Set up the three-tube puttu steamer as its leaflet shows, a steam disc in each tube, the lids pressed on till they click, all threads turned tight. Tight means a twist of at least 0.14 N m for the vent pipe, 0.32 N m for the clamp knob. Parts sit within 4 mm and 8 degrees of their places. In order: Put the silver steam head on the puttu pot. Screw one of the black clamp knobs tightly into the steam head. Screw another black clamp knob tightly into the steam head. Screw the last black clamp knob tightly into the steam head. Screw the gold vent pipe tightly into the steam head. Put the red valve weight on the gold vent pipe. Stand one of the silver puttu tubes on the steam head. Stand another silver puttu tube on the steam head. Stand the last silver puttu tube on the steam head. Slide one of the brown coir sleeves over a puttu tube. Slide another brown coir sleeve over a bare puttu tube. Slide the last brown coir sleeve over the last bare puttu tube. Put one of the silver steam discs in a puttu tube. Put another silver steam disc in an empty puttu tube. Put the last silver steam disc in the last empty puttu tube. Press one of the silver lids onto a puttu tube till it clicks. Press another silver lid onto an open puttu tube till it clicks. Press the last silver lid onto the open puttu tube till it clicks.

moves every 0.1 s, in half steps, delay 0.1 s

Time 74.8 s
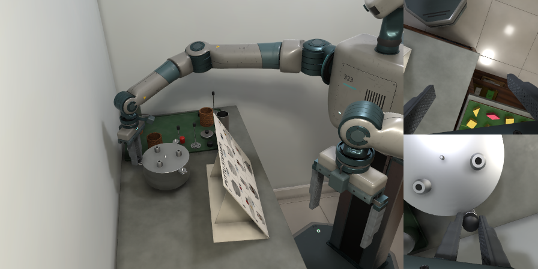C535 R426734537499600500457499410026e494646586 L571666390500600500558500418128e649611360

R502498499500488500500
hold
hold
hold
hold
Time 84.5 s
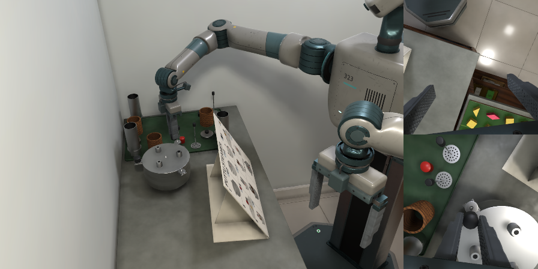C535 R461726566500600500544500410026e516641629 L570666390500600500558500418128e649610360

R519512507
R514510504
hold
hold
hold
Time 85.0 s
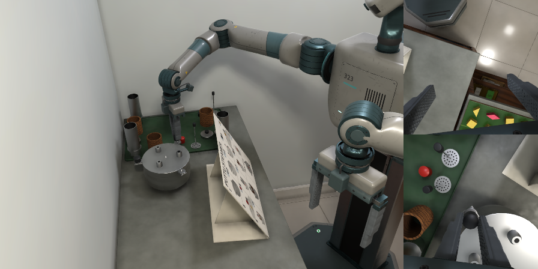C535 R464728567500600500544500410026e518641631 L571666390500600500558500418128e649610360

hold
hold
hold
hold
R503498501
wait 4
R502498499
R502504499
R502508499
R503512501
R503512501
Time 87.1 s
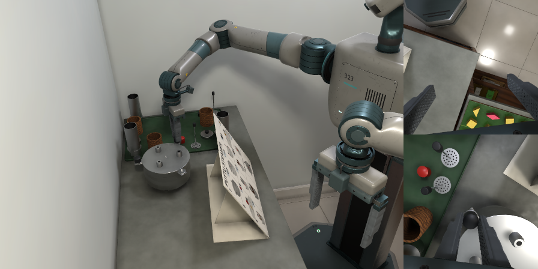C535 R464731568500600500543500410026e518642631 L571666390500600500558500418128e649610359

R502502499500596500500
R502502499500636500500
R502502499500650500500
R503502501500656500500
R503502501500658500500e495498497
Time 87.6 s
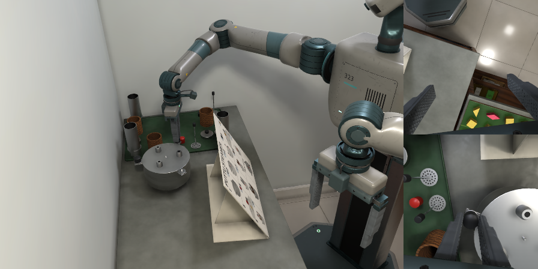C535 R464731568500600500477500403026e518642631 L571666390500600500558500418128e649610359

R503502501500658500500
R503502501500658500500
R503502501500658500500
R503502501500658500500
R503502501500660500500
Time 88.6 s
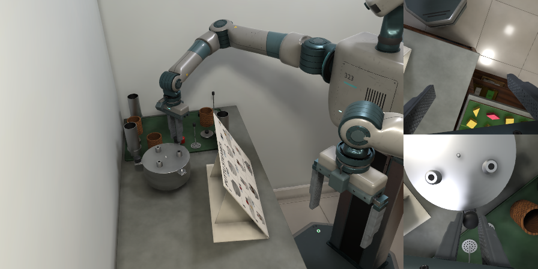C535 R464731568499600500430500572026e518642631 L571666390500600500558500418128e649610359

R503502501497658499500e496498495 Le496504501
R503502501497658499500
R504502501497660499500
R504502501498660501500
R504502501498660501500
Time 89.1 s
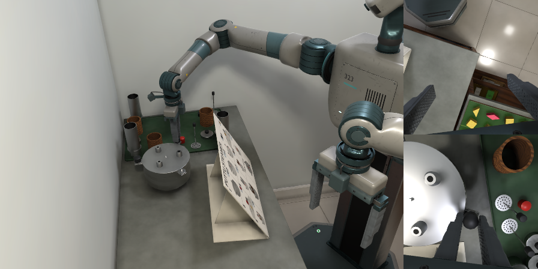C535 R464731568500600500529500596026e518642631 L571666390500600500558500418128e649610360

R504502501498658501500
R504502501498658501500e495500497
R504502501498658501500
R504502499498656501500
R502502499498620501500
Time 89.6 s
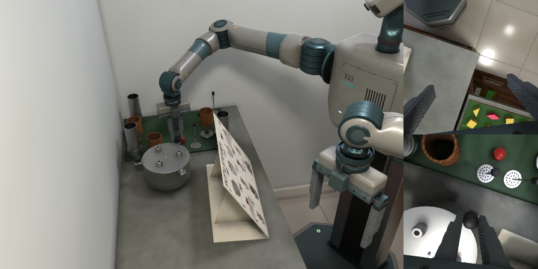C535 R464731568500600500598500521026e518642631 L571666390500600500558500418128e649610360

R502502499498574501500
hold
hold
hold
hold
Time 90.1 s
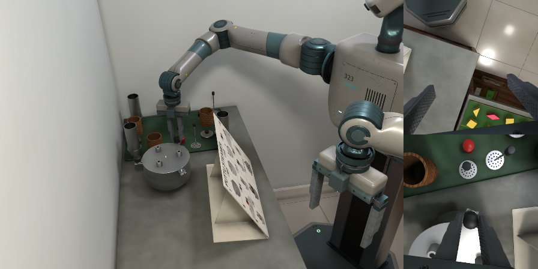C535 R464731568500600500598500479026e518642631 L571666390500600500558500418128e649610360

R502498499500500500500
hold
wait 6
R502500499501454502510
R503502501501406502500
R503502501501366502500
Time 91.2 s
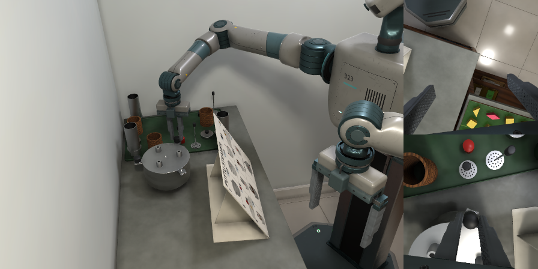C535 R464731568500600500598500482037e518642631 L571666390500600500558500418128e649610360

R504500501500350500500
R504498501500344500500
R502498499500342500500
R503500501500342500500e495498497
R502502499500344500500
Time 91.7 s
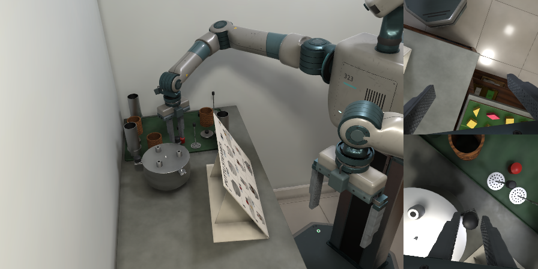C535 R464731568500600500570500571036e518643631 L571666390500600500558500418128e649610360

R502502499501344502500
R502502499501344502500
R502502499500342500500
R502502499500342500500e494498495
R502502499500342500500
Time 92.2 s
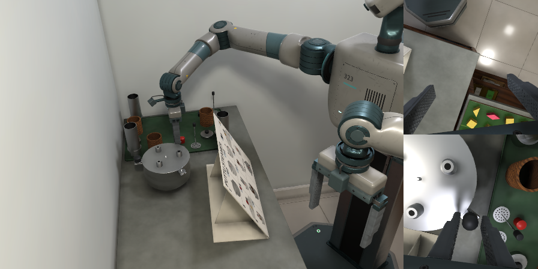C535 R464732568499600500472500596036e518643631 L571666390500600500558500418128e649610360

R502502499500344500500
R502500499500344500500
R504500499500344500500
R504498499500342500500
R504498499500342500500e495496497
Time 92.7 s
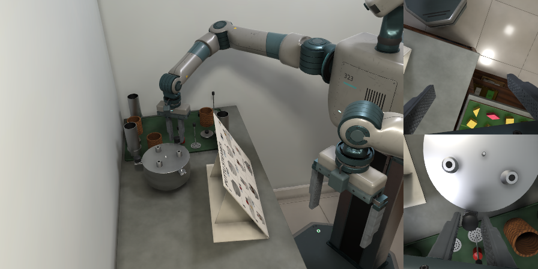C535 R464733568500600500402500522036e518643631 L571666390500600500558500418128e649610359

R502496499500342500500
R502496499500342500500
R502498499501344502500
R504498499501344502500
R504498499501344502500
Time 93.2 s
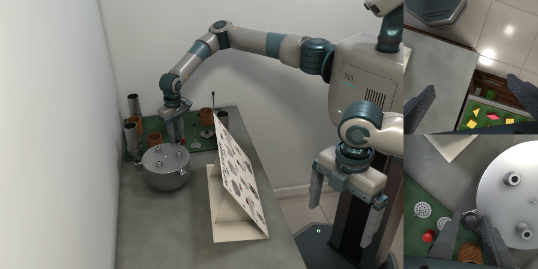C535 R464733568500600500434500425036e518643631 L571666390500600500558500418128e649610359

R504496499500342500500e494496495
R503498501502348499463
R502496499500418500500
R502498499500512500500
R502498499500594500500
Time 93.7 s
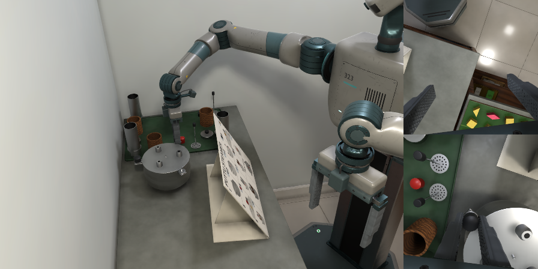C535 R464733568500600500527500404026e518642631 L571666390500600500558500418128e649610359

R502498499500638500500
R502498499500652500500
R502498499500656500500e495498497
R502498499500656500500
R502498499500656500500
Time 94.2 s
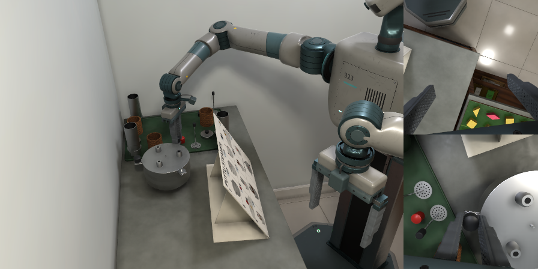C535 R464733568500600500450500413026e518643631 L571666390500600500558500418128e649610359

R502498499498658501500
R502498499498658501500
R502498499498658501500e497498499
R502498499498658501500
R502498499498658501500
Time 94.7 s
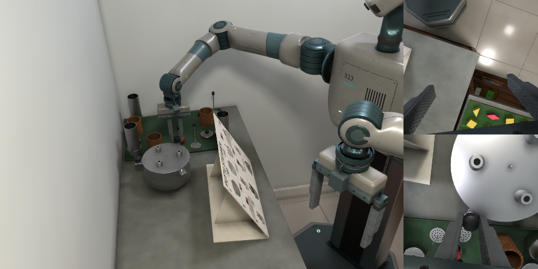C535 R464733568500600500400500491026e518643631 L571666390500600500558500418128e649610359

R502498499498658501500
R503498501498656501500
R503498501500656500500
R503498501500656500500e496498499
R503498501500658500500
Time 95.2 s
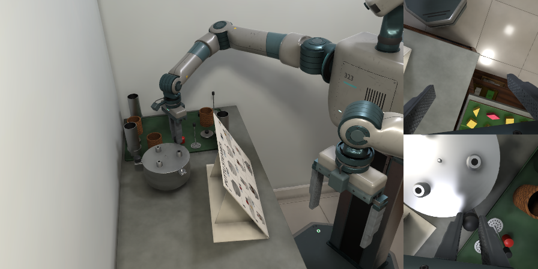C535 R464733568500600500453500588026e518643631 L571666390500600500558500418128e649610359

R503498501500658500500
R502498499500658500500
R502498499500658500500
R502498499500658500500e495496497
R503498501500658500500
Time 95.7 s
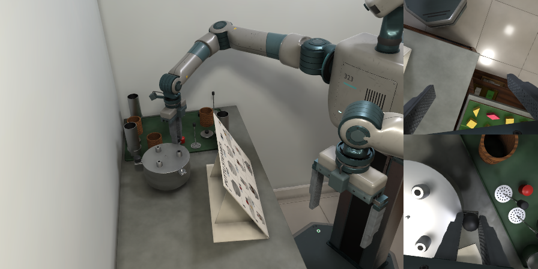C535 R464733568500600500546500589026e518643631 L571666390500600500558500418128e649610360

R503498501500656500500
R503498501500656500500
R504498501500628500500
R504498501500582500500
hold
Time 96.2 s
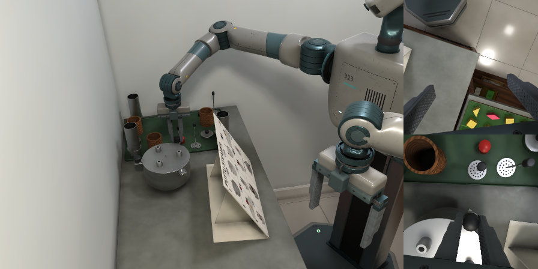C535 R464733568500600500600500495026e518643631 L571666390500600500558500418128e649610360

hold
hold
hold
R503498501500452500510
R503498501501404502500
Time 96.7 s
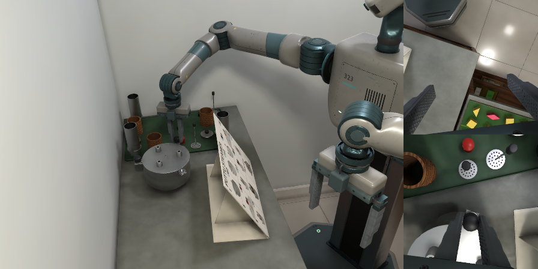C535 R464733568500600500598500478026e518643631 L571666390500600500558500418128e649610360

R502498499501364502500e495496497
R502496499501350502500
R501496497500346500500
R502496499500344500500
R502498499500342500500
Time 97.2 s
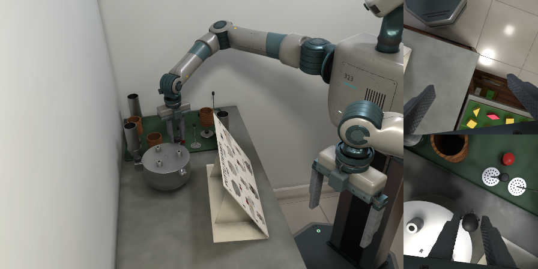C535 R464733568500600500584500554036e518643631 L571666390500600500558500418128e649610360

R502498499501342502500
R502498499501342502500e495498497
R504498499501344502500
R502496499500344500500
R502496499500344500500
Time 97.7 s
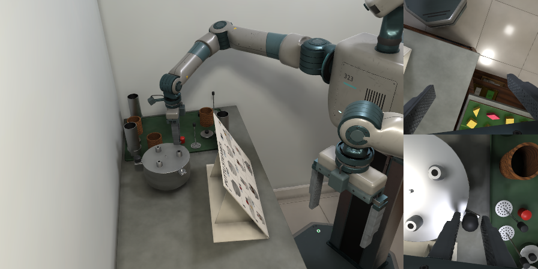C535 R464733568500600500493500600036e518643631 L571666390500600500558500418128e649610360

R502496499500342500500
R502498499500342500500e495496497
R504498499501342502500
R504498499501342502500
R504498499501342502500
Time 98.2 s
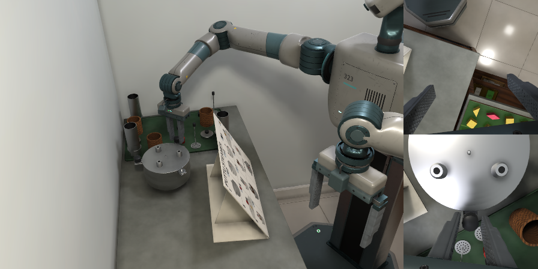C535 R464733568500600500409500542036e518643631 L571666390500600500558500418128e649610360

R502498499500344500500
R502496499502344499500
R502496499502344499500e494496494
R504496499500342500500
R504498499500342500500
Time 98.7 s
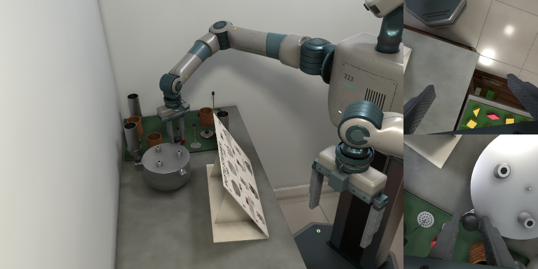C535 R464733568500600500419500441036e518643631 L571666390500600500558500418128e649610360

R504498499500342500500
R502498499501344502500
R502498499501350502463
R503498501501420502500
R502498499500512500500e494496495 Le496504501
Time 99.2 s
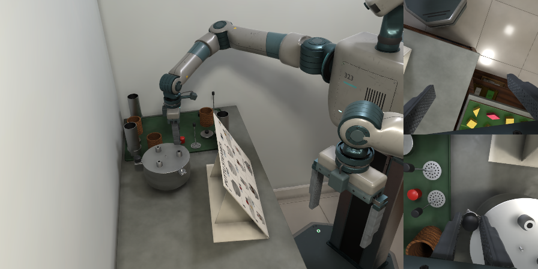C535 R464733568500600500513500401027e518643631 L571666390500600500558500418128e649610359

R502498499500594500500
R502498499500636500500
R502498499500652500500
R502498499500656500500
R502498499500656500500
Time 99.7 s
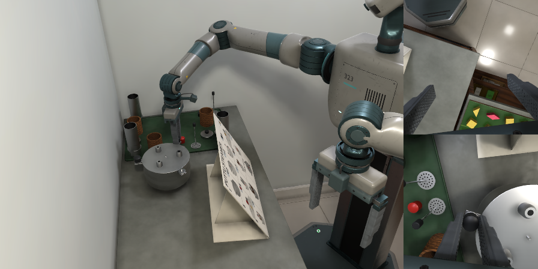C535 R464733568500600500470500405027e518643631 L571666390500600500558500418128e649610360

R502498499500656500500e495496497
R502498499500656500500
R502498499500658500500
R502498499498658501500
R503498501498658501500
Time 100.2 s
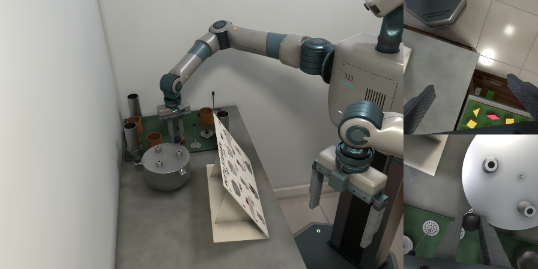C535 R464733568500600500402500480027e517643630 L571666390500600500558500418128e649610360

R503498501498658501500
R503498501498658501500e497498499
R503498501498658501500
R502498499498656501500
R502498499498656501500
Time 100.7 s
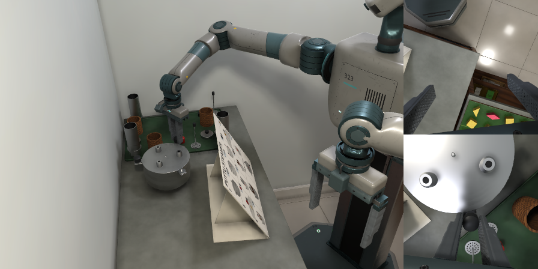C535 R464733568500600500436500577027e517643630 L571666390500600500558500418128e649610360

R502498499498656501500
R502498499498658501500
R503498501498658501500e498498501
R503498501498658501500
R503498501499658503500
